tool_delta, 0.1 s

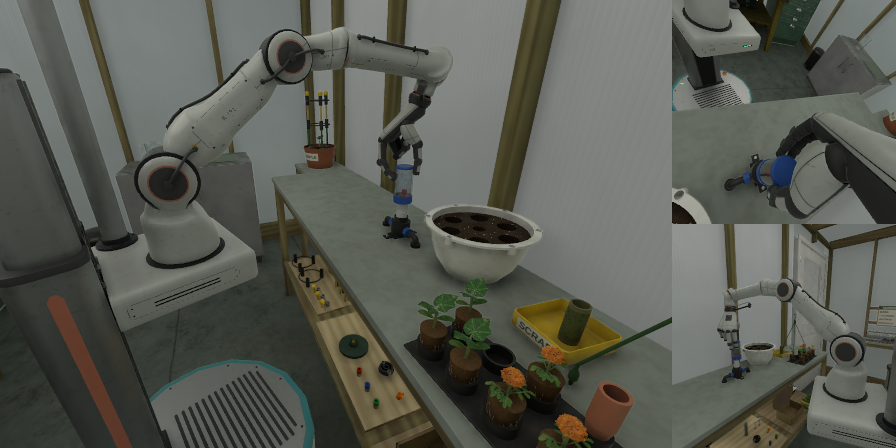R 204 239 925, 24 95 -18, -84 30 44, 49, tips 22 31 176, 34 100 178, 10 102 178, -15 61 80, -31 60 72. Base. Camera 455, -1 41 91, 100 2 0

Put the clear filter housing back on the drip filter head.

R500509528500498494485t502520496i498488497m500488496r500500500l501499500 B500500500
